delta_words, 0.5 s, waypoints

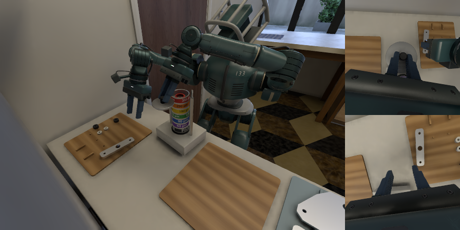R -169 367 527, -23 93 -28, -76 1 65, 45. L -41 280 489, -47 82 -34, -58 0 81, 17. Base. Camera 573, -3 59 81, 100 4 0

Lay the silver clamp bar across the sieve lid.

R left 81 down 96 away 1 tipaway 3 cw 5 tipright 2 L right 55 up 8 away 99 ccw 8 close 6
